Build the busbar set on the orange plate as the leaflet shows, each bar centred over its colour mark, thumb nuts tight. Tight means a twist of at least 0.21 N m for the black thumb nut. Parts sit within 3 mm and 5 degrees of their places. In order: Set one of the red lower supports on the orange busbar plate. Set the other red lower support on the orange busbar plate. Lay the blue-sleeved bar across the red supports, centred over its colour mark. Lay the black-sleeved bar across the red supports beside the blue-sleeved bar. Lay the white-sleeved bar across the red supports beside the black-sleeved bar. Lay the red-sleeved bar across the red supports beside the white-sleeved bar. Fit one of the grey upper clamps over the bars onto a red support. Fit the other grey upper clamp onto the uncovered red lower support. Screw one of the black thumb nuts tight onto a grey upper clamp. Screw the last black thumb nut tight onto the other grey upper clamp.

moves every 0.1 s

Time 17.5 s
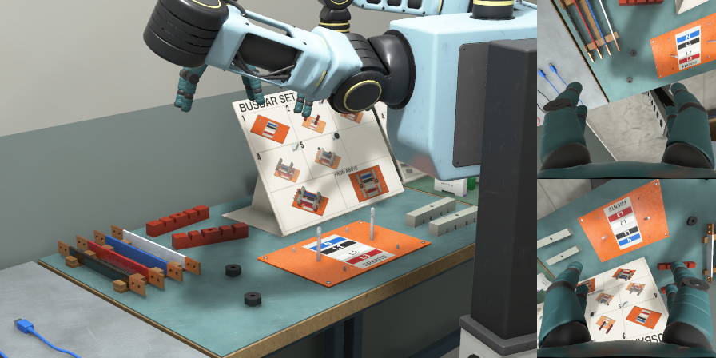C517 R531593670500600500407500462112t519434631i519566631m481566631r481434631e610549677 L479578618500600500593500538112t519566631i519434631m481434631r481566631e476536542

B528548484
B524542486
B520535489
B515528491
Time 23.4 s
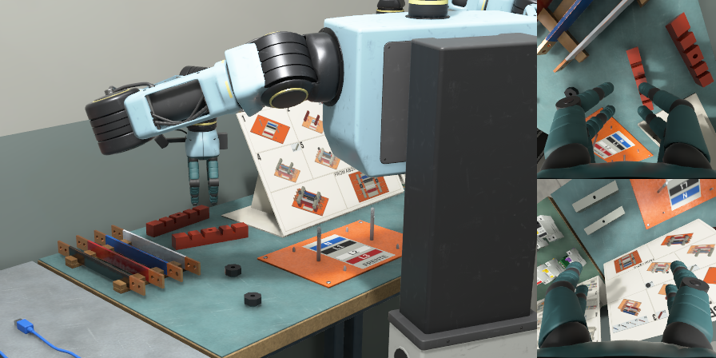C517 R567593719500600500406500467112t519434631i519566631m481566631r481434631e634553685 L470636662500600500488500599031t519523631i519476631m481476631r481524631e444582591

L505514513500485500500
L505514513501485501500i500497501m500497501r500503501
L505513513501485501500
L505512511500487500500
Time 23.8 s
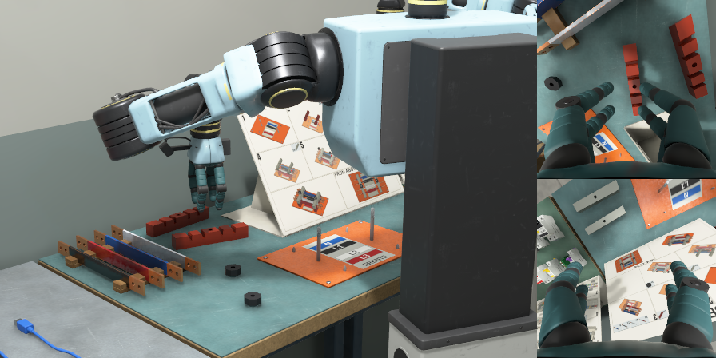C517 R568593719500600500406500467112t519434631i519566631m481566631r481434631e634553685 L472641667500600500470500595033t519525631i519475631m481475631r481525631e446585595

L504511508500490500500
L504510506500492500500
L503510505501494500500
L502509504501495500500
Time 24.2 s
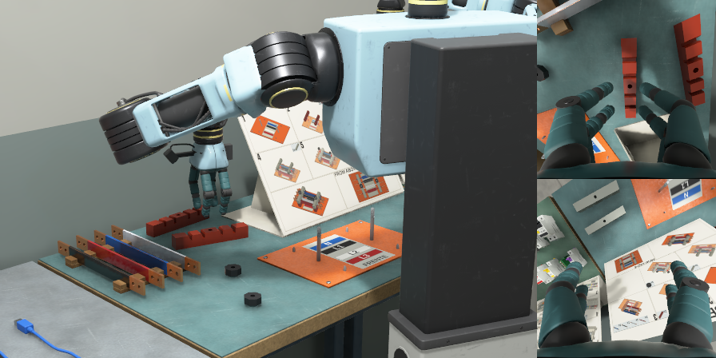C517 R568593719500600500406500467112t519434631i519566631m481566631r481434631e634553685 L473645670500600500460501592034t519525631i519475631m481475631r481525631e448588598

L501508503500496500500
L501507502500497500500
L501506501
L501506500
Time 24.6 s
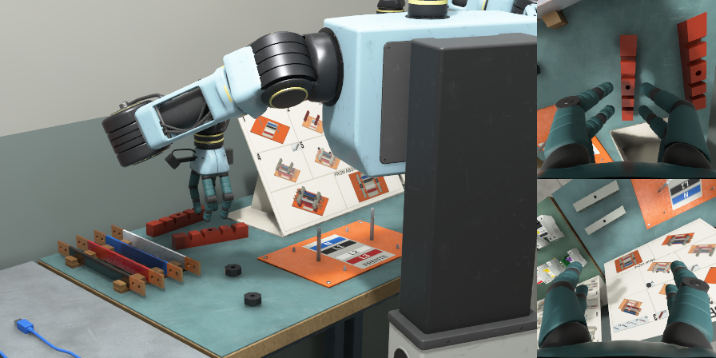C517 R568593719500600500406500467112t519434631i519566631m481566631r481434631e634553685 L473647671500600500457501590034t519525631i519475631m481475631r481525631e449589599

L501506499
hold
hold
hold
